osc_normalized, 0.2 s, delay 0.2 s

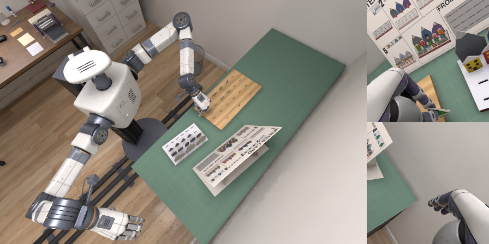R 402 -478 1165, 0 0 -100, 100 0 0, 96, tips 15 -12 123, 21 106 124, 4 106 125, -13 107 122, -28 104 102. L 505 125 898, 5 -2 -100, -92 38 -5, 0, tips 15 -38 125, 17 -51 125, 7 -44 63, -10 -42 56, -22 -41 51. Base. Camera 629 -346 1877, -19 35 -92, 94 32 -8

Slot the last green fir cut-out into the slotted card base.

[0.000, 0.000, 0.000, 0.000, 0.000, 0.000, -1.00, 0.000, 0.000, 0.000, 0.000, 0.000, 0.000, 0.000, 0.000, 0.000, 0.000, 0.000, 0.000, 0.000, 0.000, 0.000, -0.016, -0.233, -0.016, -0.006, 0.015, -0.021, 1.00, 0.000, 0.000, 0.000, 0.000, 0.000, 0.000, 0.000, 0.000, 0.000, 0.000, 0.000, 0.000, 0.000, 0.000, 0.000, 0.000, 0.000, 0.000]
